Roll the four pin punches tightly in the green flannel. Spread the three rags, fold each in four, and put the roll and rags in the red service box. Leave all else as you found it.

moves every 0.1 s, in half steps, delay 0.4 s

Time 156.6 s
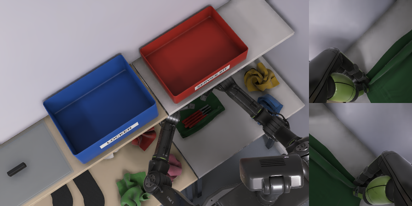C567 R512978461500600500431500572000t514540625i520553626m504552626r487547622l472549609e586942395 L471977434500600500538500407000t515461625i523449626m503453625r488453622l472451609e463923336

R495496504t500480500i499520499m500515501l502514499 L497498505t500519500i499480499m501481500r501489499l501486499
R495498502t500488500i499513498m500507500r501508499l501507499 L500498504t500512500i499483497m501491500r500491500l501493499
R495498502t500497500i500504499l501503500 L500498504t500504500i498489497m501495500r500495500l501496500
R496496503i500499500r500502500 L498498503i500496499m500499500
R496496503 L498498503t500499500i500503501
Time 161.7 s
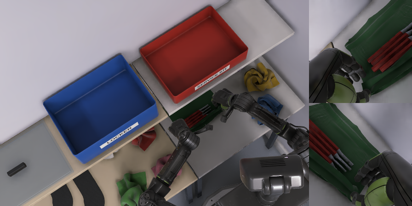C567 R530975435500600500428500569018t515531624i521563625m504565625r488565622l472568609e611950383 L488973406500600499544499410021t515470624i521434625m504433625r487434622l472432610e456931319

R501508498 L500506500t500504501i500499500r500498500l500497500
hold
L501498498
hold
hold
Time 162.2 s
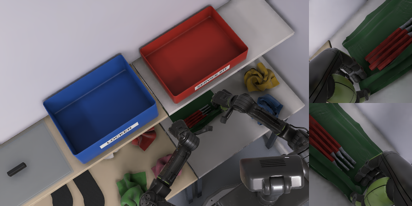C567 R530978435500600500428500569020t515529624i521565625m504564625r488565622l472568609e611950382 L488977406500600499544499410017t515468624i521436625m504435625r487438622l472436610e457932318

Rt500502500i500499500m500498500r500498500l500497500 Lt500497500i500501500m500502500r500503500l500504500
Rt500504500i500496500m500495500r500495500l500494500 Lt500495500i500504500m500504500r500506500l500506500
Rt500504500r500495500 Lt500495500m500504500l501506500
Rt500504500i500496500m500495500r500495500l500494500 Lt500495500i500504500m500504500r500506499l501507499
Rt500503500i500496500m500495500r500495500l500494500 Lt500496500i500504500m500504500r500506499l500507499
Rt500503500i500496500m500495500r500495500l500494500 Lt500496500i500504500m500504500r500506500
Rt500504500i500496500m500495500r500495500l501494500 Lt500495500i500505500m500504500r500505500l500505500
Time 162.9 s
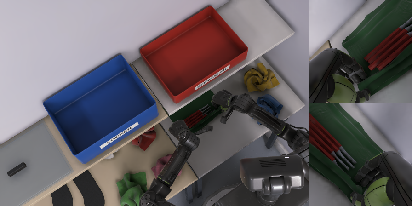C567 R530978435500600500428500569017t515531624i521564625m504562625r488563622l472565609e611950382 L488977406500600500544499410017t515469624i521437625m504437625r487438622l472436610e457933318

Ri500496500m500495500r500495500l501494500 Lt500495500i500505500m500504500r500505500l500504500
Rt500504500i500495500m500495500r500495500l500494500 Lt500495500i500505500m500504500r500505500l500504500
Rt499504500i500495500m500495500r500495500l500495500 Lt500494500i500505500m500505500r500505500l500505500
Rt499505500i500495500m500494500r500494500 Lt500493500i500506500m500505500
Rt500506499i500494499 Li500507498m500506499
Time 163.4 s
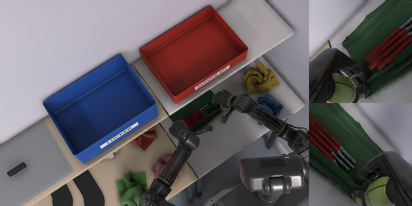C567 R530978435500600500428500569006t515536624i521557625m504555625r488555622l472556610e611950382 L488977406500600500544499410004t515462625i521443625m504444625r487447622l472445609e457933318

Rt500507500i500493499 Lt499497498m500507499
Rt500511497i499494498m501495498 Lt500486496i499509497m500506498
Rt501520493i498490496m501493496 Lt501476492i498512496m500506497
Rt502528488i498485494m501491495 Lt503467488i498514494m501507496
Li498516493
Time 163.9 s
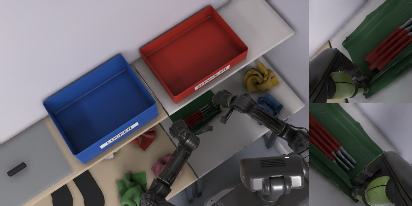C567 R530978435500600500428500569000t515537626i522553626m503550627r487548622l472549610e611950382 L488976406500600500544500410000t516461627i522447626m504447627r487453622l472451609e457932318

hold
hold
hold
hold
hold
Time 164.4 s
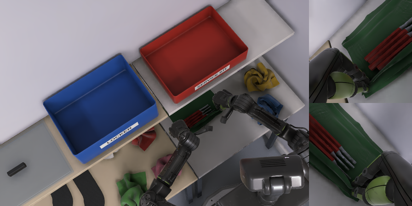C567 R530978435500600500428500569000t515538626i523550626m503547626r487547622l472549610e611950382 L488977406500600500544499410000t515460626i522448626m504452625r487453622l472451609e457933318

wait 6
R501494498 L499496497
R501490498 L500490496
R502486497 L502486497
R503484495 L502482497
R503482495 L502482497502502501500
R503480495500502500500 L500482496
R503480495 L500482496
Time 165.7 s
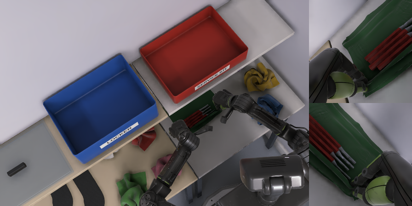C567 R530977435500600500428500569000t515539625i524550625m503546625r487547622l472549610e611950382 L488976405500600499544499410000t514459626i518447626m504451626r487453622l472451609e457932318

R500482496 L500482496
R502486497 L500486496
R502488497 L500490496
hold
L501496498
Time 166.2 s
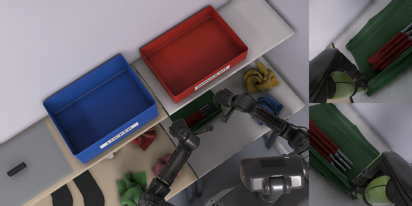C567 R531973434500600500428500570000t515539625i524550625m503546625r487547622l472549610e612950383 L488972405500600500543500410000t514459626i518447626m504451626r487453622l472451609e456931318

hold
hold
hold
hold
hold
hold
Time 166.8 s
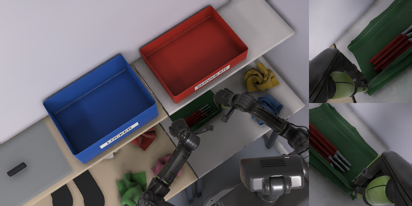C567 R531971433500600500428500570000t515539625i524550625m503546625r487547622l472549610e611950384 L488970405500600500543500410000t514459626i518447626m504452626r487453622l472451609e456931318

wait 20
R499496502 L499496502
R497492505 L495494504
R494490510 L492490509
R493490512 L490490513500498500500
R490492513 L490490513
R490492513 L490492513
R492496514 L490496513
R492498514500498500500 L490500513e499490511
R490502513 L490502513
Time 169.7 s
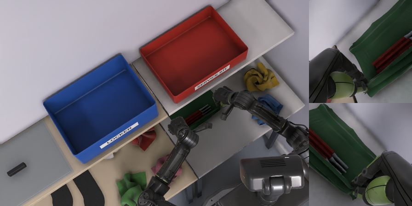C567 R530970435500600500428500570000t515539625i524550625m503546625r487547622l472549610e610949386 L487968406500600500543500410000t514459626i518447626m504452626r487453622l472451609e456930320

R490504513 L490504513
R490504513 L490506513
R490504513 L490504513
R490506513 L490506513
R490506513 L490506513
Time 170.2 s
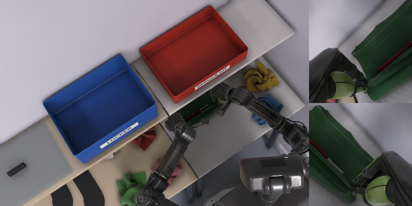C567 R528969440500600500428500569000t515539625i524550625m503546625r487547622l472549610e607947388 L484968411500600500544500410000t514459626i518447626m504452626r487453622l472451609e456928322

R491506511 L490506513
R493508512 L490508513
R493508512 L491508511
R492510509 L492510509
R493512508 L493512508
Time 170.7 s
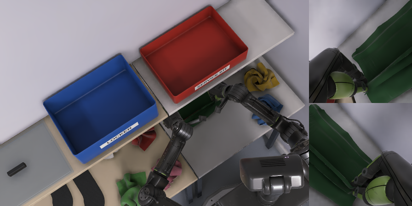C567 R525971444500600500428500569000t515539625i524550625m503546625r487547622l472549610e604947390 L481970415500600500544500410000t514459626i518447626m504452626r487453622l472451609e457928324

R495512509 L494514506
R496508507 L494510506
R495506504 L497506505
L497502501
hold
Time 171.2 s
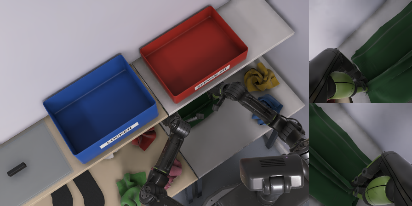C567 R523975447500600500428500569000t515539625i524550625m503546625r487547622l472549610e601946391 L479973419500600500544500410000t514459626i518447626m504452626r487453622l472451609e458928326

L499498497
hold
hold
hold
hold
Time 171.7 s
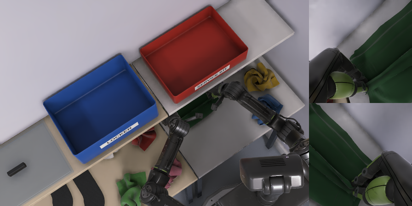C567 R522977449500600500428500569000t515539625i524550625m503546625r487547622l472549610e600946391 L478975420500600500544500410000t514459626i518447626m504452626r487453622l472451609e459928326

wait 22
Rt503524490i496489495m502496497r500501500l500501500 Lt503473490i501517494m500506497r500499500l500499500
R501496498500502500500t502514495i496495498m501502499r500506500l499505500 Lt502484494i502510496m500500498r500495500l500495501
Rt501500498i498505500m501510500r500511500l499510501 L501498498t501500498i502497500m500491500r500489500l500489501
Rt501493499i498512501m500513500r500513500l499515501 Lt501507498i502490500m500487500r500492499l500490500
Rt501490500i498513500m501513500r500510500l500511500 Lt500507498i501488501m500488501r500491500
Ri498509498m501509500l501504499 Li502487499m500494500r500494500l500494499
Rt500497501i499502499m500503501l501501499 Li501496499r500495501
Ri500498499 Lt500501500i500501499
Rt500501500m500499500
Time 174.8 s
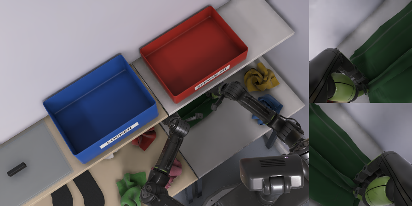C567 R522976449500600500428500570000t514541624i522554626m504552625r487554622l471556610e600946391 L478975420500600500544500410000t514462626i520448626m504447625r487446621l472444610e459928326

Rt500494499i500505500m500505499r500507500l500507500 Lt500506500i500495500m500494500r500493500l501493500
R500492496t500488499i500511500m500512499r500510500l500510500 L500492500t500512500i500488500m500488500r500490500l500488501
R500488496t500489500m500511500r500511500l500510500 L500488500i500489500r500489500l500489500
R499488497r500507500l500507500 L501486498l500493500
R502488497 L502488497
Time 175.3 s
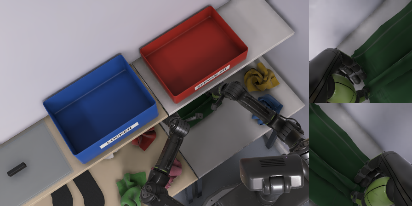C567 R522977449500600500428500570016t515532625i521562625m504562626r487562622l472563609e600946391 L478975420500600500544500410015t515468624i521438625m504439625r487439622l472437609e459928326

R500488496t500499500 L501488498
R500488496 L501488498
R501490494 L505490496
R502492492 L506494494
hold
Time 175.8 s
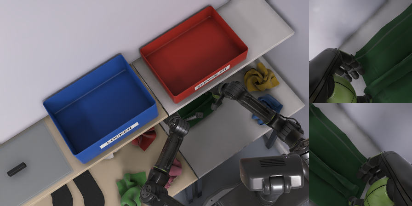C567 R522974448500600500428500570038t515521624i521573625m504573625r487574622l472575610e600946391 L478973420500600500544500410038t515480624i521427625m504427625r487427622l472424609e458928327

hold
hold
R498502499501498498500 L502502501500494500500
R496506500501496498500 L503506502500488500500
R496508500 L504508500500490500500
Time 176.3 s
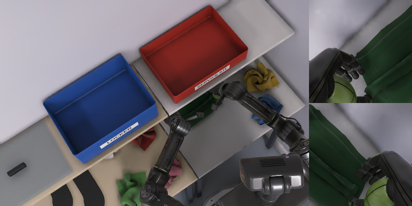C567 R522973447500600500428500570038t515520624i521573625m504573625r487574622l472576610e600946391 L479972420500600500544500410039t515480624i521426625m504427625r487426622l472424609e458927327

R497510501500498500500 L503508499500492500500
R498510499 L503508499
R498510499 L501510498500498500500
R501510498 L499510497
R501510498 L499510497
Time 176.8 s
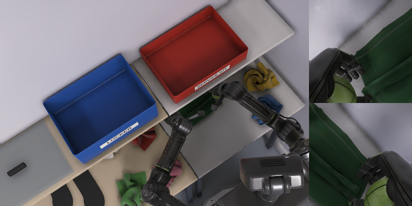C567 R521974448501600500427501569038t515520624i521573625m504573625r487574622l472576610e600946392 L479973420500600500549500413039t515480624i521426625m504427625r487426622l472424609e460928328

hold
L501500498
hold
hold
hold
